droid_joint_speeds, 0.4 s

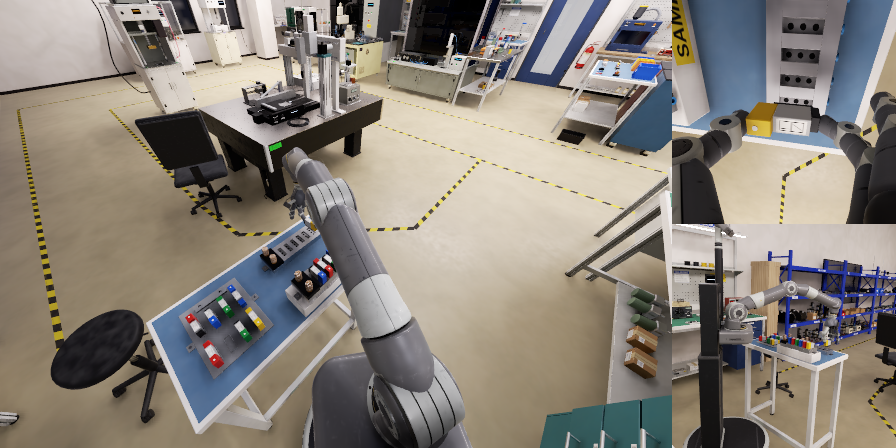R joints -17 61 -7 50 -25 93 -53, 741 160 101, -13 -9 -99, 77 61 -16, 69, tips 0 -47 175, 30 98 175, 0 46 177, -30 95 176. Torso joints 794. Base. Camera 20 145 809, 69 -10 -72, -14 -99 0

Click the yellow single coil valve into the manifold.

[0.01, 0.07, 0.01, -0.01, 0.03, -0.08, 0.03, 0.64, 0.000, 0.000, 0.000, 0.000, 0.000, 0.000, 0.000, 0.000, 0.000, 0.000, 0.000, 0.000, 0.000, 0.000, 0.000, 0.000]
